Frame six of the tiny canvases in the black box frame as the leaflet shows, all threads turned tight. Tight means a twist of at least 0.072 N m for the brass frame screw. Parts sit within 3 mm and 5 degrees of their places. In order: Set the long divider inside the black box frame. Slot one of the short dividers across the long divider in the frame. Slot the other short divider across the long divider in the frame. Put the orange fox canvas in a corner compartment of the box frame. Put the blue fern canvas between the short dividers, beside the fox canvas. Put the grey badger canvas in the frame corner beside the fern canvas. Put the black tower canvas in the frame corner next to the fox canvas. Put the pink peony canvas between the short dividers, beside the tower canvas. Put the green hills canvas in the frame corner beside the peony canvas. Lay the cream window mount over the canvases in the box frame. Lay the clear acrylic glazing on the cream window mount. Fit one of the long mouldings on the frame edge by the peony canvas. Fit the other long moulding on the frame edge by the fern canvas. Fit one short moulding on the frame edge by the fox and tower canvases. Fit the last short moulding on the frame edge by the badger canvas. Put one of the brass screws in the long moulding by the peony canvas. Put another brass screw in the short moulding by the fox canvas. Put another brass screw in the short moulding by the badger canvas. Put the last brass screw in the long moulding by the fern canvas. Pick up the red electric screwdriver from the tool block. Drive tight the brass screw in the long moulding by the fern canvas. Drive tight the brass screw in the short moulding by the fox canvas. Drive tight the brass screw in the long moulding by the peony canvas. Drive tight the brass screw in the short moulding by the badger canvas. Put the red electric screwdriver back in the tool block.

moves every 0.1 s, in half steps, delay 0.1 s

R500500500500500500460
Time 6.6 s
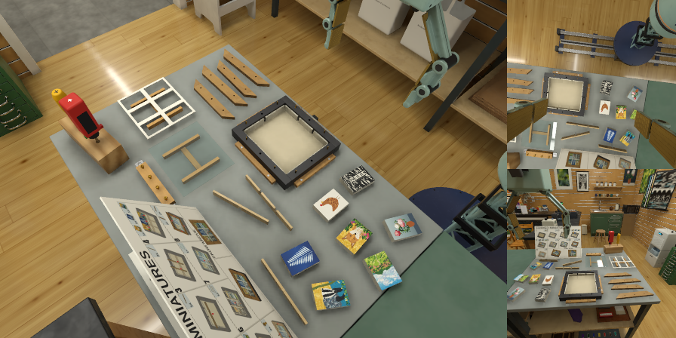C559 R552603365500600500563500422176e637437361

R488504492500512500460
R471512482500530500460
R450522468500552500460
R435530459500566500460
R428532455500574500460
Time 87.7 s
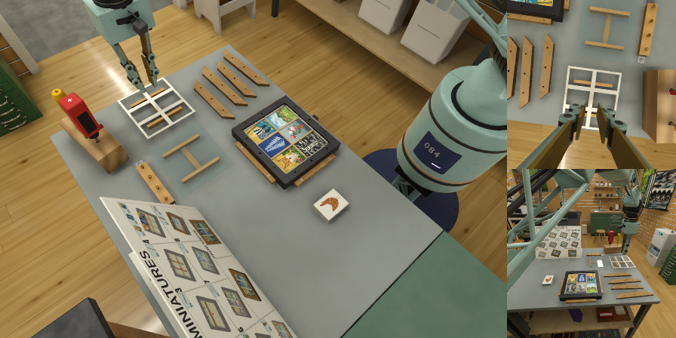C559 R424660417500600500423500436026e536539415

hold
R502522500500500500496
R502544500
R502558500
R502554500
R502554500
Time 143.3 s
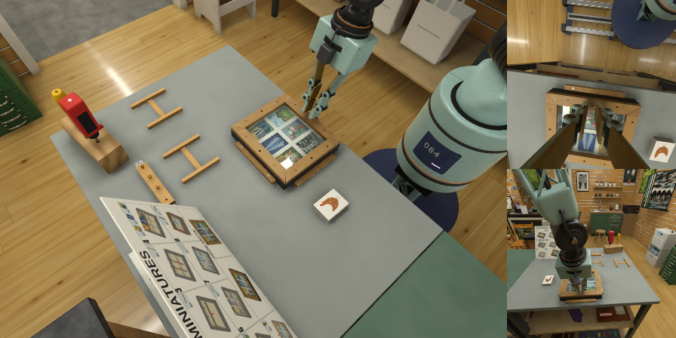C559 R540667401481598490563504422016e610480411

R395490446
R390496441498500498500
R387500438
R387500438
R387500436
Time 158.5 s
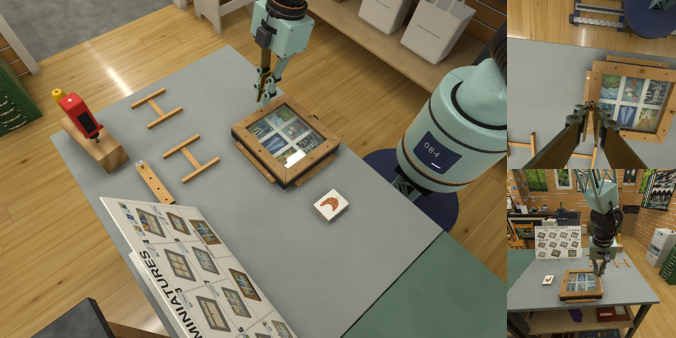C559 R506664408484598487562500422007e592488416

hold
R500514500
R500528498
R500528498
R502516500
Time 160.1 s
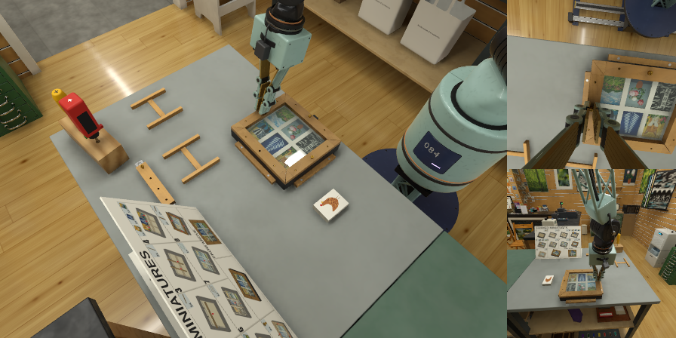C559 R506673407484598487562500422008e585492416

R500496500
R496470499
R486444493
R453446474
R417472451500500500503
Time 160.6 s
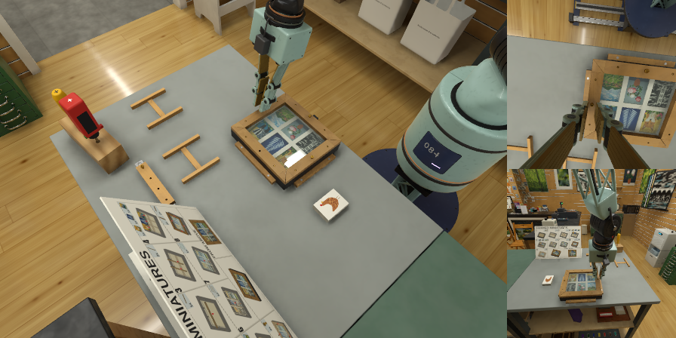C559 R505667407483598487562500422016e589489415

R394496438500500500503
R389500437500500500503
R385500436
R384502434
R386500434
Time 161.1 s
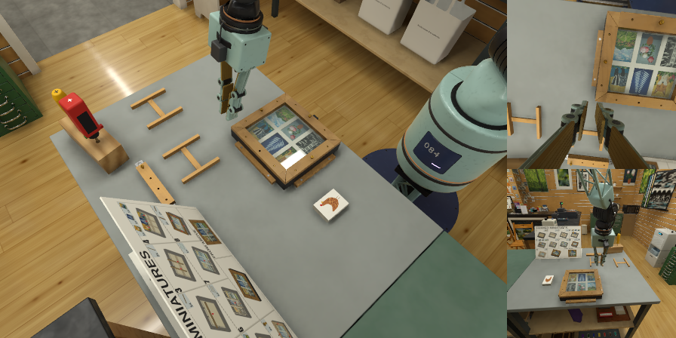C559 R480663393485598488562500422019e577498408

R386502434
R388502433
R389502435
R386504434
R387506436
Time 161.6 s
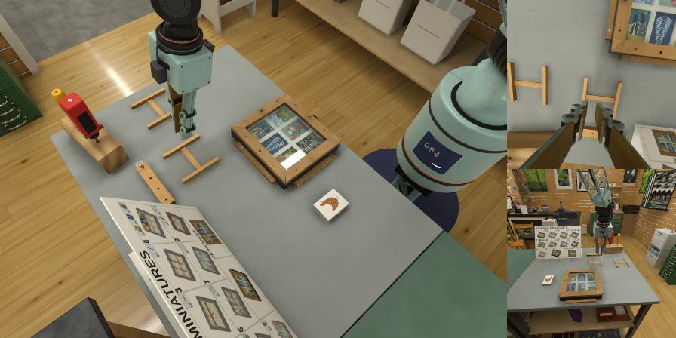C559 R451662376486598488562500422019e559513399

R396518440
R410532449
R441552464
R469560480
R488542492
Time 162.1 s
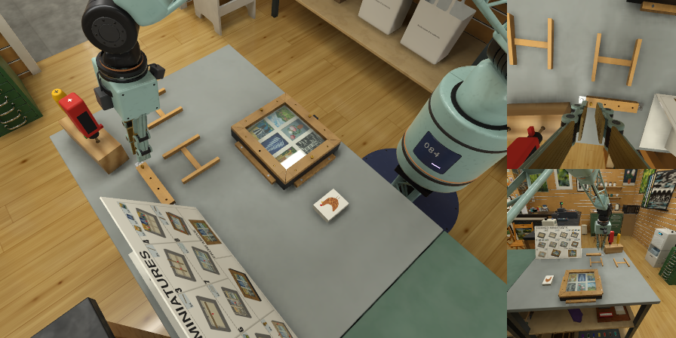C559 R427668363486598488562499422019e543532391

hold
hold
hold
R502516498498498502497
R500526498
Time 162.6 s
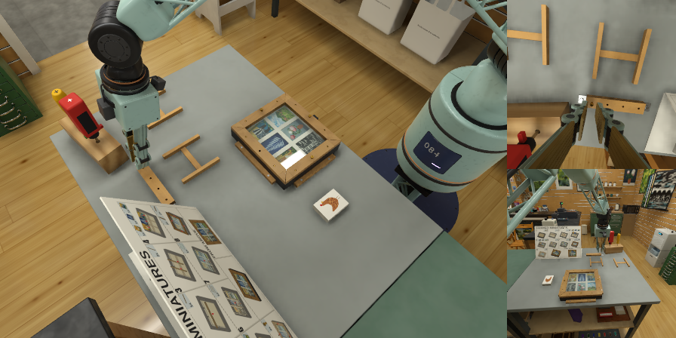C559 R426673362484598487562500422019e541534390

R500530498500500500500
R500522498
R500512500
R500504500
hold
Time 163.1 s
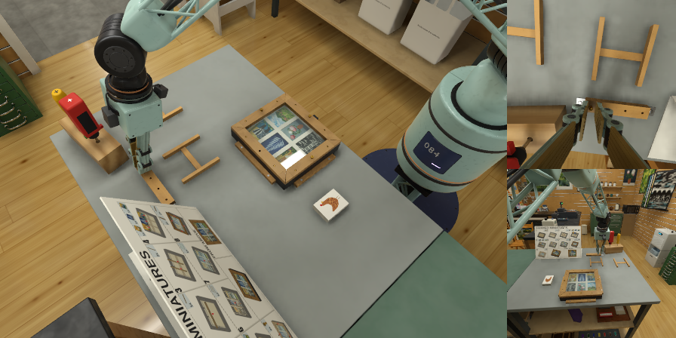C559 R426679361484598487563500422016e540536390

R500500500500500500484
hold
R500500500
hold
hold
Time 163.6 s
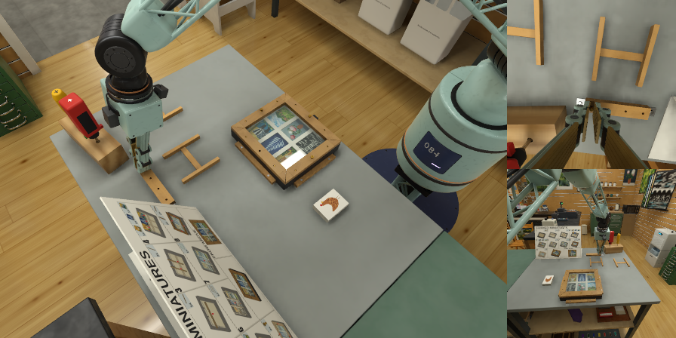C559 R426679362484598487563500422008e539536390

hold
R500482500
R500460500
R502434500
R506424501
R536432504
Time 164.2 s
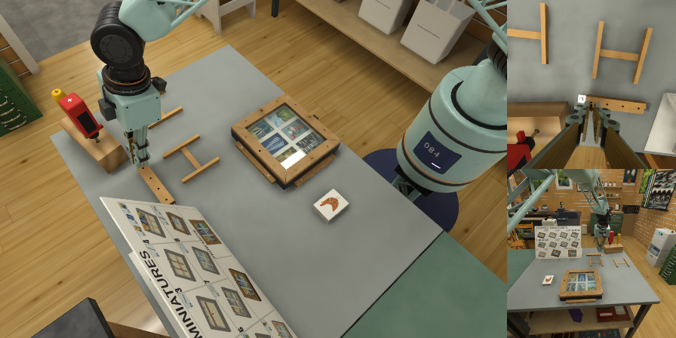C559 R426672361483598487562500422007e542533390

R568448509
R600474514
R619490518
R627500518
R629500516
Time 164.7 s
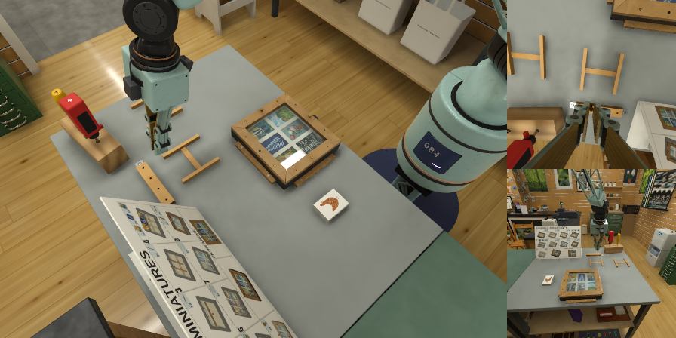C559 R444661364481597486562501422007e558514393

R629500516
R629500518
R627502518
R627502518
R625502517
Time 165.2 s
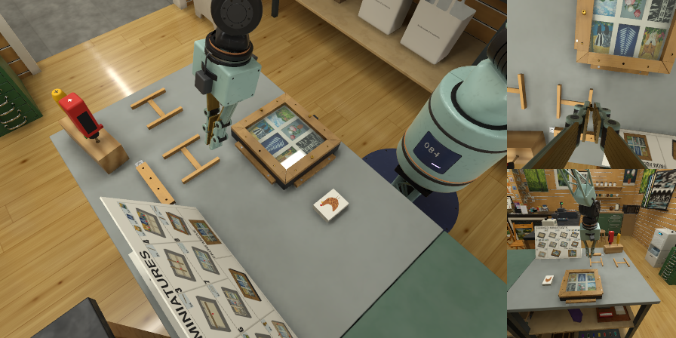C559 R478661369480597486562502422007e579497396

R616502515
R587514511
R555526508
R525522502
R508508500
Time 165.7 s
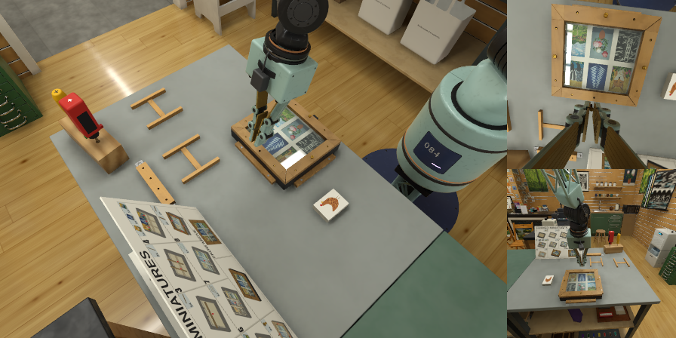C559 R503663372482597487562501422007e592489398

hold
hold
hold
R498516500498500498500
R498528500495500497500
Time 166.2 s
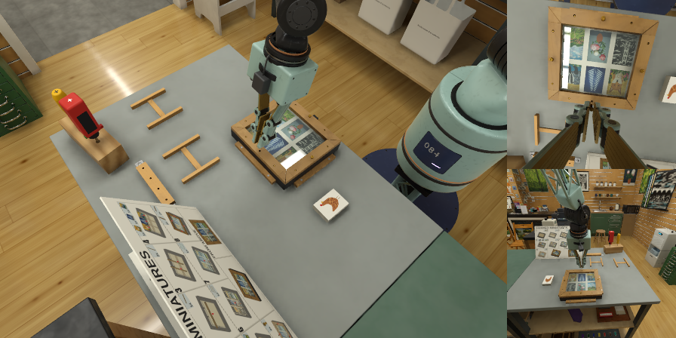C559 R504664372484598487563500422007e591490397

R498524500
R500508500498500498500
R500504500
R500510500
R500512500
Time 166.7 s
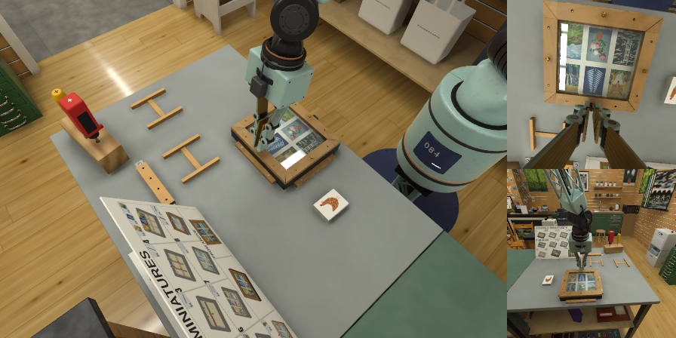C559 R504669372485598485562497422007e587492398

R500510500
R500508500
hold
hold
hold
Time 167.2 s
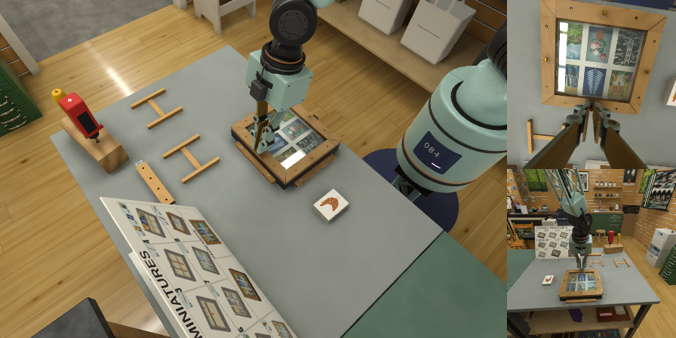C559 R504671372485598485563497422007e585493397

R500508500
R500514500500500500510
R500514500500500500508
R500504500
hold
hold
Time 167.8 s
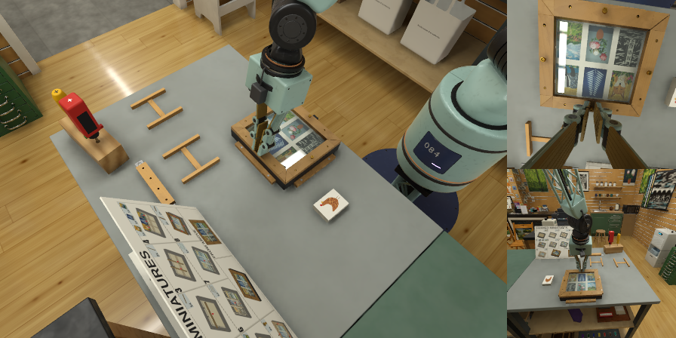C559 R504673372486598485562497422015e584494397

hold
R498496500
R500484500e500482500
R500466500e500464500
R500450500e502452500
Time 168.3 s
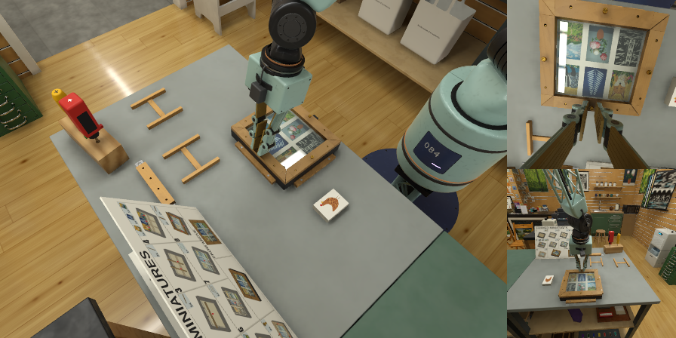C559 R504671372486598485563497422016e584493397

R500448500e504452501
R500450500e504454501
R500460500e498460498
R500476500e489470498
hold
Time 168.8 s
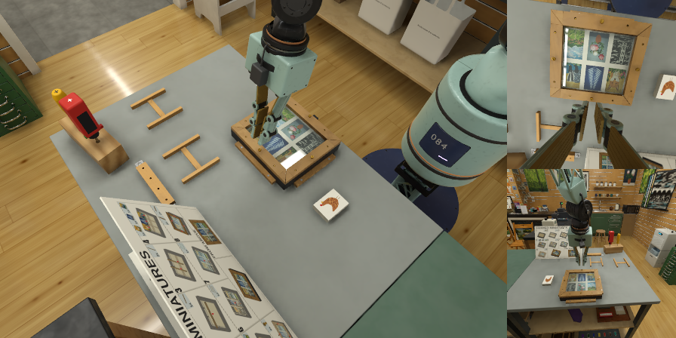C559 R504659372485598485563497422016e585481397

hold
hold
hold
hold
R469484501502516498540
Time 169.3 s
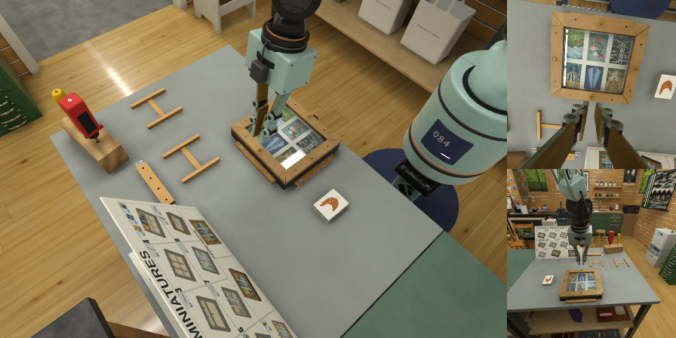C559 R504658372486598485563497422016e584479397

R439470502503534497500
R420460502505544497500
R416458503505548497500
R410454502504552499500
R402452502504554501500
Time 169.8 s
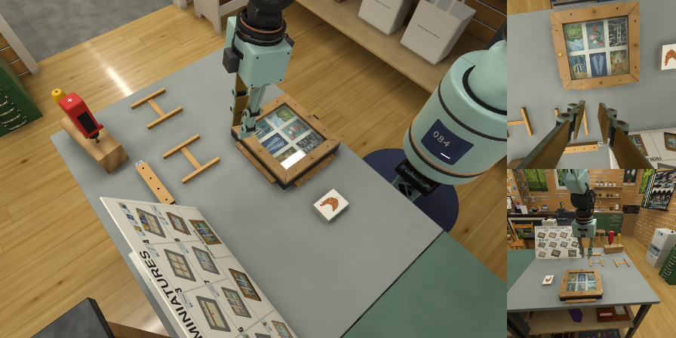C559 R490650373485599491538498408039e581480395

R398448501505558503500
R389446501505562505500
R387446501506562507500
R384444502506562509500
R384446502506560509500
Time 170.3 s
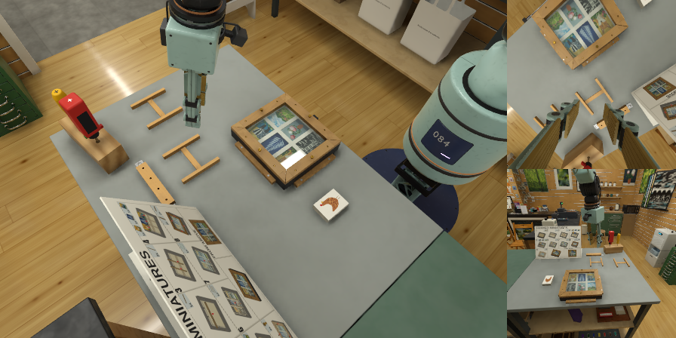C559 R463636373484599503486501401056e572487392

R382454502505556511500
R380462503505548511500
R385472502505538511500
R389482501503528512500
R396490501503520512500
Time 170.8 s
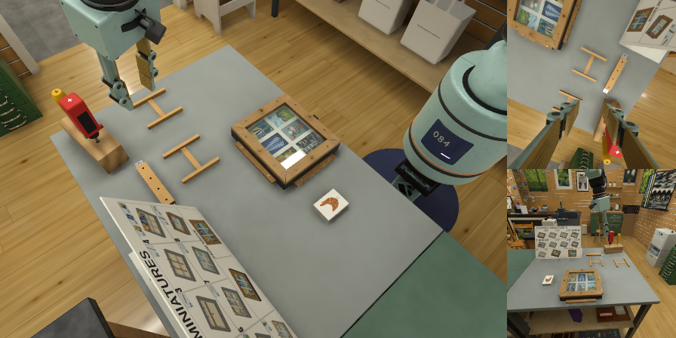C559 R433624374484598514443502418056e556503387

R396496503502514510500
R398504501
R400508502501502506500
R410510502
R428512500
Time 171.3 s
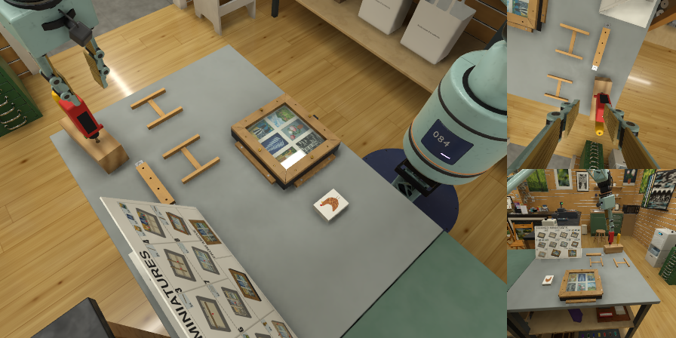C559 R407623374483597517433501426056e536527384

R459508499
hold
hold
hold
hold
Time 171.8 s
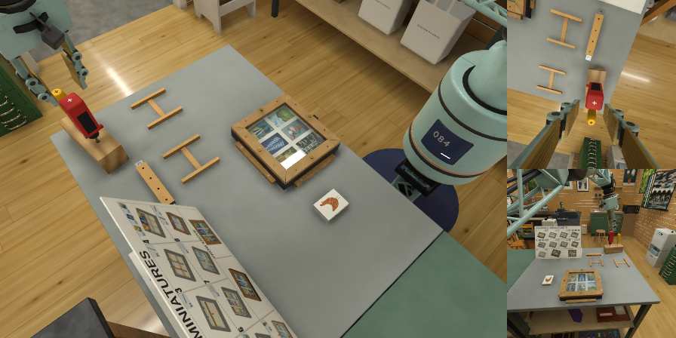C559 R398624375481597517433500426056e529540384

hold
hold
R495522497
R491546496500498500500
R491566496
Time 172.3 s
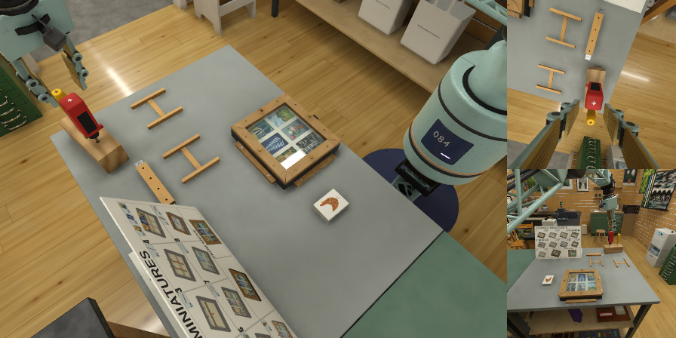C559 R397625374480597517433500425056e529539384

R496566499
R500560500
R500554500
R500534500
hold
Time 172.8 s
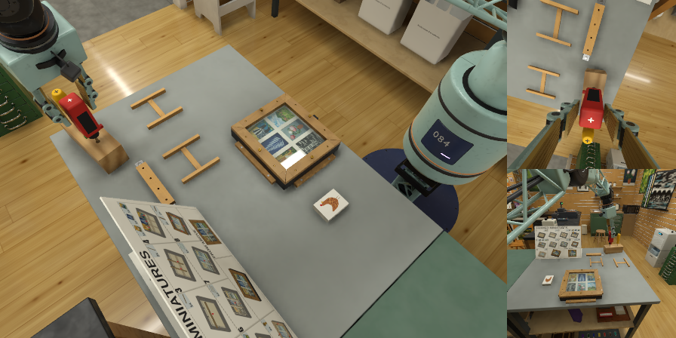C559 R396641374481597517434500425056e527544383

hold
R500498500500500500478
hold
hold
hold
